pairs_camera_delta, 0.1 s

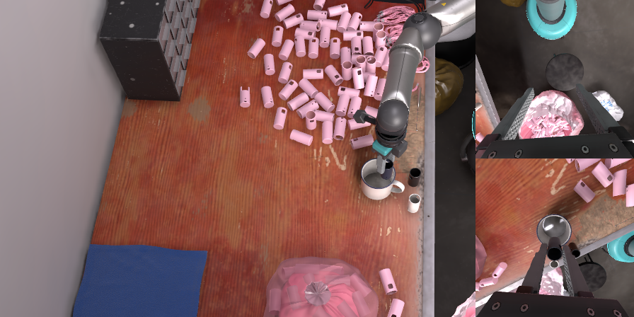R 366 13 1735, 12 47 88, 68 -68 27, 29. L 838 -89 1629, 12 47 88, 98 6 -17, 80. Camera 1720, -12 -47 -88

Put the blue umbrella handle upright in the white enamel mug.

R: position x=+0 y=+1 z=+2 rotation rx=-0.1 ry=+0.0 rz=+0.1 grip=-3 | L: position x=+0 y=+0 z=+0
